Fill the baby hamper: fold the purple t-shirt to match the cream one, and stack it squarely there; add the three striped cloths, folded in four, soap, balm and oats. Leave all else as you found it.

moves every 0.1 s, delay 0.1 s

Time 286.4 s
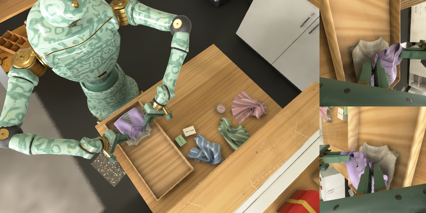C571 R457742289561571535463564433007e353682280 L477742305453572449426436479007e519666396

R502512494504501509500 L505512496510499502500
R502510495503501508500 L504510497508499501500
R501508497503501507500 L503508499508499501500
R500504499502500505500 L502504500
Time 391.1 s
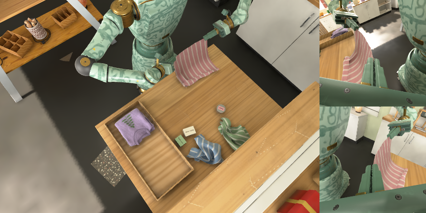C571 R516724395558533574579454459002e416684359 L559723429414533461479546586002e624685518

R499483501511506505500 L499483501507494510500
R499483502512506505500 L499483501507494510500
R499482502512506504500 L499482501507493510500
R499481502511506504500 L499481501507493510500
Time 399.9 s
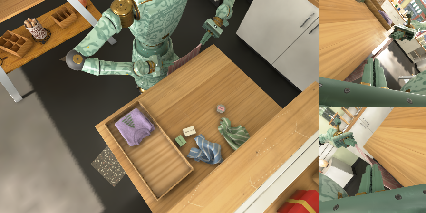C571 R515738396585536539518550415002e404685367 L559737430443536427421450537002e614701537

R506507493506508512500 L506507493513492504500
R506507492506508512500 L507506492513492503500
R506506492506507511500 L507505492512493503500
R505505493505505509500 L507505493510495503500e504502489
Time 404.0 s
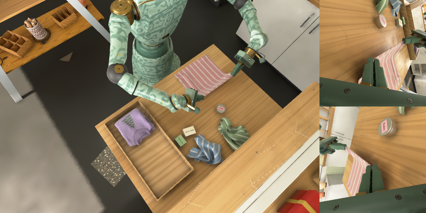C571 R555742345576554536489566425002e450686351 L599741379447554435424435507002e616712487

R495493505493498488500 L496494506487503497500
R495493505493497488500 L496494505487503496500
R495494506493495488500 L495494506488505496500
R495494506493493489500 L494495507489507496500
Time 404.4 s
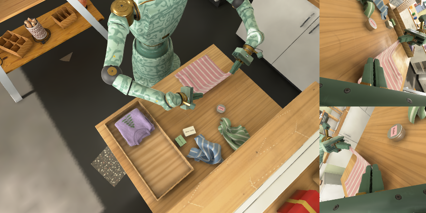C571 R553739348583543535505557418002e441693352 L597738382447543427421443524002e615717494

R495495507493493490500 L494495506489508495500
R494495507493492491500 L494495506489508495500
R494495507493492491500 L494494507489508495500
R495494507492492491500 L494494507489508496500
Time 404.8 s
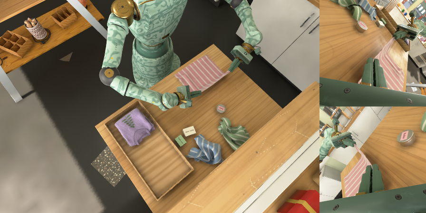C571 R551737350585535539520547414002e439696353 L595737384442536427421453540002e614719496

R495495508492492490500 L494495507489508496500
R494495508493492490500 L494495507490508495500
R494495507493492491500 L494495507490508495500
R494495507493492491500 L493495508489508495500
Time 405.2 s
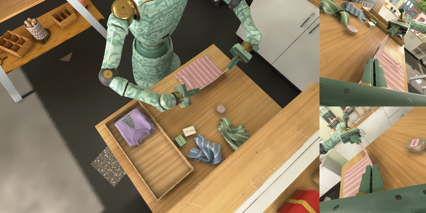C571 R549735353584528545536534413002e437700354 L593735387436528428423466555002e613721498

R494496508493492491500 L494496508489508495500
R494495508493492490500 L494496508490508495500
R494496508492492490500e500502501 L493496508490509496500
R494497508492492491500 L494497508489509496500
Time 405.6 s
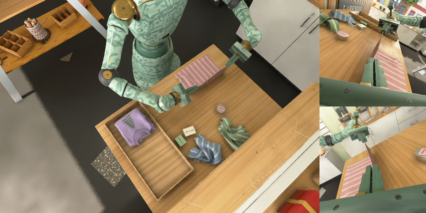C571 R546733356582521553551516415002e436702355 L590733391429522433429484569002e612723498

R494497508493492491500 L494497508489508495500
R494497509493492491500 L493497508489508495500
R494498509493492491500 L493498508490508495500
R494498508492492491500 L493498508490508495500
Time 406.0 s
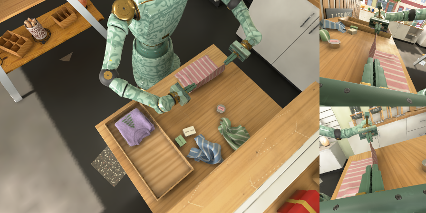C571 R544733359578517560560502420002e437703356 L587732394424517438437498577002e611723498

R493499508491492493500 L493499508491508493500
R493500509490492495500 L493501509493508492500
R493501509490492496500 L494501509494508491500
R493502508490492496500 L494501509493508491500
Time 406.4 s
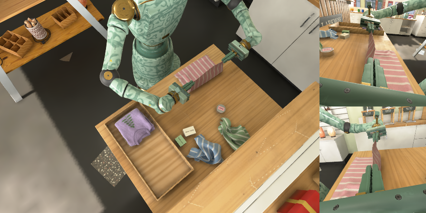C571 R540732363572518567569483430002e437704356 L584732397418518446448516584002e612723498

R494502508489493496500 L494501508493508490500
R494502509489493496500 L493502508494508490500
R493502509489492496500 L493502509494508491500
R493503509489492496500 L494503509494508491500
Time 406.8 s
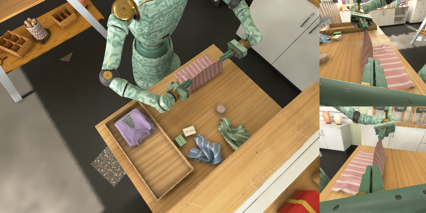C571 R538733366567524571574470440002e437703355 L582733400416524452459530586002e613721498

R493503509489492496500 L494503509494508490500
R493503509489492496500 L493503509494509490500
R493503509489492496500 L493503509493508491500
R493503508489492496500 L493503509493508491500
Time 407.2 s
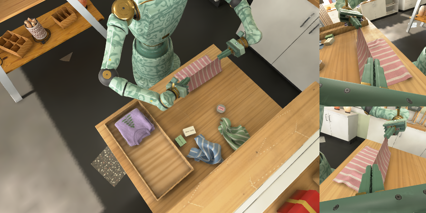C571 R535735370560532574578457455002e436701355 L579734404414532460475543587002e614719498

R493503509490492496500 L493503509494508490500
R493504509489492496500 L494504509494508490500
R493505509488494497500 L493505509494507490500
R493506510487495497500e493491499 L492506510494505489500
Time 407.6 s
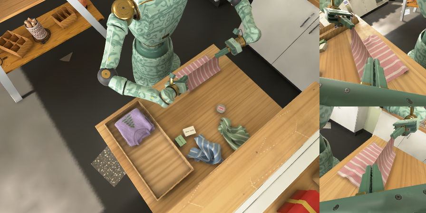C571 R532737374553542574580445474002e435699355 L576736408416542466494554584002e615717499

R492508511487496497500 L492508511494504488500
R491509511487496498500 L492509511494504488500
R491510511487496498500 L491510511494504488500
R492510510487496497500 L492511511495504488500
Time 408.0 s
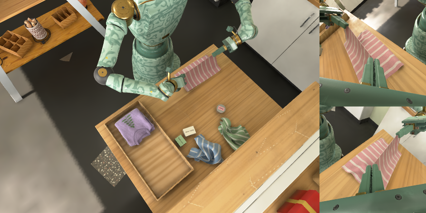C571 R529740378550552569579439488002e432697355 L573739412421552467507561579002e616716502

R492510510487496497500 L492510510495504488500
R493510509487496497500 L493509509494504488500
R494508507487496497500 L495507507494505488500
R496506505488496498500 L497505505495504489500
